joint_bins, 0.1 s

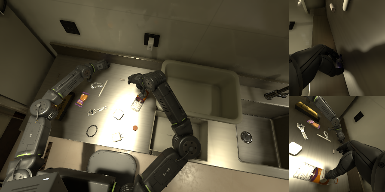R joints 103 43 -81 84 108 -73 -17, 569 -142 993, 0 0 -100, 50 86 0, 77, tips 13 -6 104, 17 84 106, 4 84 105, -10 85 102, -23 84 88. L joints 82 20 -89 43 100 -23 -75, 793 130 815, 73 17 -66, -29 96 -7, 25, tips 13 -20 104, 20 -57 106, 6 -57 105, -8 -33 51, -18 -33 46. Torso joints 556. Base. Camera 249 -210 1666, 38 2 -92, 16 -99 5

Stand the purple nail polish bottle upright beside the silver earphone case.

128 128 128 128 128 128 128 246 128 128 128 128 128 128 128 128 128 128 128 128 128 128 128 130 130 125 132 126 127 134 33 128 128 128 128 128 128 128 128 128 128 128 127 128 128 127 128 128 128 128
